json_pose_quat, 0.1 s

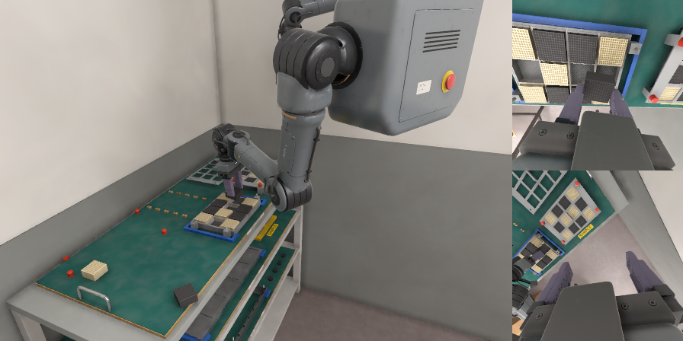R 560 -173 399, 0 0 -100, 0 -100 0, 94. L 474 161 93, -3 -12 -99, 42 -90 9, 46. Base. Camera -454 726 656, 74 -53 -41, -59 -81 -3
{"right": {"position": [0.560, -0.173, 0.399], "rotation": [0.000, 1.000, 0.000, 0.000], "gripper": 0.094}, "left": {"position": [0.474, 0.161, 0.093], "rotation": [0.054, 0.975, 0.215, -0.027], "gripper": 0.046}, "base": [0.000, 0.000, 0.000]}

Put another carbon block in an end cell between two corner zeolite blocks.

{"left": {"position": [0.485, 0.148, 0.088], "rotation": [0.046, 0.966, 0.245, -0.062], "gripper": 0.040}}
